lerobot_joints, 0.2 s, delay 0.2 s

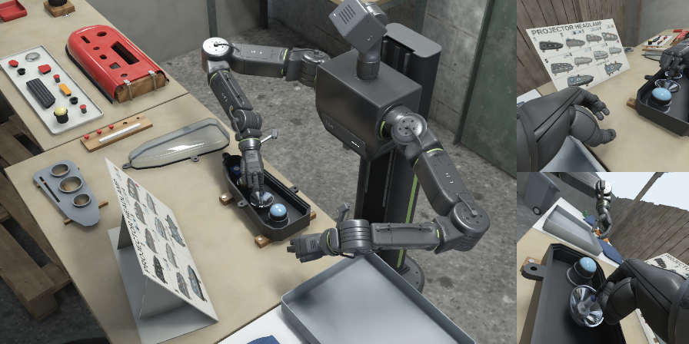R joints 99 48 -105 128 59 -29 43, 432 -2 87, 10 31 -95, 50 81 31, 0, tips 18 37 67, 15 41 105, 5 37 63, -8 33 55, -19 32 50. L joints 57 72 -48 102 114 -66 3, 483 259 120, -27 -47 -84, -87 50 0, 24, tips 13 -21 105, 20 -58 106, 5 -57 105, -8 -34 55, -18 -32 50. Torso joints 630. Base. Camera 1158 1053 1311, -42 -61 -67, -81 58 -3
{"right_j1.pos": 99.1, "right_j2.pos": 47.7, "right_j3.pos": -105.4, "right_j4.pos": 128.3, "right_j5.pos": 58.8, "right_j6.pos": -28.6, "right_j7.pos": 42.6, "right_grip.pos": 0, "right_thumb_x.pos": 18.0, "right_thumb_y.pos": 37.2, "right_thumb_z.pos": 67.4, "right_index_x.pos": 14.7, "right_index_y.pos": 40.8, "right_index_z.pos": 104.8, "right_middle_x.pos": 5.0, "right_middle_y.pos": 36.8, "right_middle_z.pos": 62.8, "right_ring_x.pos": -8.5, "right_ring_y.pos": 33.4, "right_ring_z.pos": 55.3, "right_little_x.pos": -18.9, "right_little_y.pos": 32.3, "right_little_z.pos": 49.9, "left_j1.pos": 57.4, "left_j2.pos": 71.6, "left_j3.pos": -47.7, "left_j4.pos": 101.5, "left_j5.pos": 114.1, "left_j6.pos": -66.1, "left_j7.pos": 3.3, "left_grip.pos": 30, "left_thumb_x.pos": 13.0, "left_thumb_y.pos": -20.9, "left_thumb_z.pos": 104.6, "left_index_x.pos": 19.9, "left_index_y.pos": -57.5, "left_index_z.pos": 105.6, "left_middle_x.pos": 4.9, "left_middle_y.pos": -57.3, "left_middle_z.pos": 105.1, "left_ring_x.pos": -8.2, "left_ring_y.pos": -33.6, "left_ring_z.pos": 55.3, "left_little_x.pos": -17.6, "left_little_y.pos": -32.4, "left_little_z.pos": 49.8, "t1.pos": 629.5, "forward.pos": 0.0, "left.pos": 0.0, "turn_left.pos": 0.0}

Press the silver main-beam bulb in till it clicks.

{"right_j1.pos": 95.6, "right_j2.pos": 47.5, "right_j3.pos": -105.4, "right_j4.pos": 127.7, "right_j5.pos": 54.7, "right_j6.pos": -28.2, "right_j7.pos": 43.6, "right_grip.pos": 0, "right_thumb_x.pos": 18.0, "right_thumb_y.pos": 37.1, "right_thumb_z.pos": 67.3, "right_index_x.pos": 14.7, "right_index_y.pos": 40.6, "right_index_z.pos": 104.9, "right_middle_x.pos": 5.2, "right_middle_y.pos": 36.9, "right_middle_z.pos": 63.2, "right_ring_x.pos": -8.6, "right_ring_y.pos": 32.7, "right_ring_z.pos": 55.9, "right_little_x.pos": -18.8, "right_little_y.pos": 32.3, "right_little_z.pos": 49.6, "left_j1.pos": 57.5, "left_j2.pos": 71.3, "left_j3.pos": -47.8, "left_j4.pos": 101.1, "left_j5.pos": 114.0, "left_j6.pos": -66.3, "left_j7.pos": 3.2, "left_grip.pos": 30, "left_thumb_x.pos": 13.0, "left_thumb_y.pos": -20.7, "left_thumb_z.pos": 104.6, "left_index_x.pos": 19.8, "left_index_y.pos": -57.6, "left_index_z.pos": 105.5, "left_middle_x.pos": 4.9, "left_middle_y.pos": -57.3, "left_middle_z.pos": 105.1, "left_ring_x.pos": -8.3, "left_ring_y.pos": -33.5, "left_ring_z.pos": 55.5, "left_little_x.pos": -17.4, "left_little_y.pos": -32.4, "left_little_z.pos": 49.8, "t1.pos": 629.3, "forward.pos": 0.0, "left.pos": -0.1, "turn_left.pos": 0.0}
